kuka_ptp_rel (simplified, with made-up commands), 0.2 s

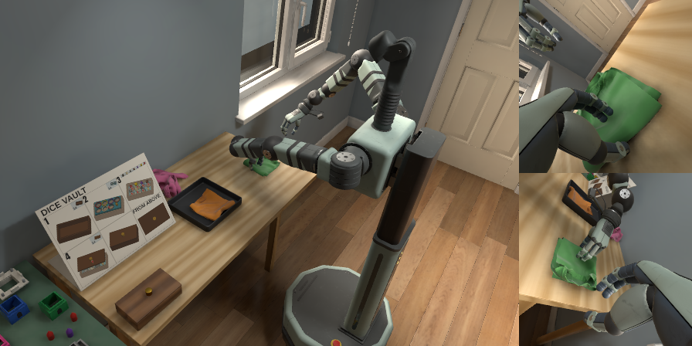R joints 125 30 -4 96 -35 -19 -73, 520 -230 123, 6 14 -99, 51 84 15, 29, tips 12 18 104, 20 60 105, 5 60 105, -8 34 56. L joints 83 -6 10 30 -45 -43 -57, 564 -29 21, 0 -7 -100, 11 99 -7, 40, tips 13 -13 105, 20 -66 105, 5 -66 106, -8 -34 55. Torso joints 736. Base. Camera -263 1276 1194, 41 -67 -62, -82 -57 8

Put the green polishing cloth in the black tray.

R: GRIP(30.0)
L: PTP_REL {A1 -0.15, A2 -0.05, A3 -0.13, A4 0.06, A5 0.04, A6 0.23, A7 -0.11}
L: GRIP(39.9)
